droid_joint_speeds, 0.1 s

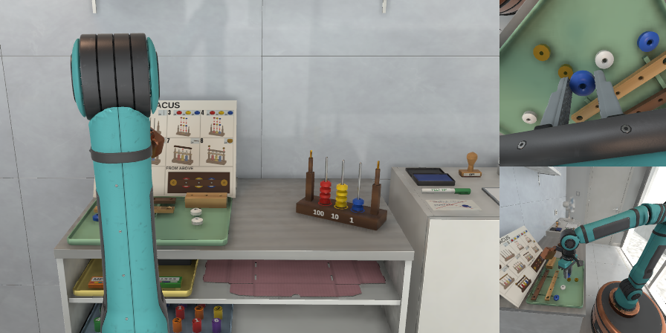R joints -29 -5 117 1 69 41, 515 250 94, -1 1 -100, 22 98 1, 29. Camera -659 -412 599, 91 27 -31, 28 -96 0

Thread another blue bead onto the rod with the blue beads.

[0.43, -0.04, -0.08, 0.00, 0.12, -0.43, 1.00]
